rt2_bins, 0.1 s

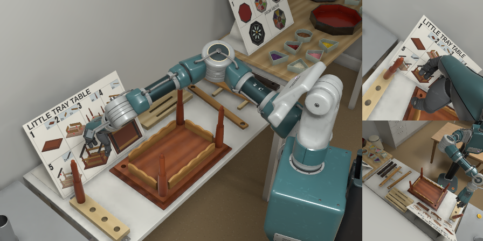R 665 -75 272, -1 0 -100, 94 -34 -1, 50, tips 15 14 124, 24 79 125, 6 79 126, -10 40 66, -22 39 60. Base. Camera 66 808 1308, 26 -70 -66, -94 -35 1

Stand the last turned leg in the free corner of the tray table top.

0 141 135 128 128 128 128 122 128 128 128 128 128 128 128 128 128 128 128 128 128 128 128 128 128 128
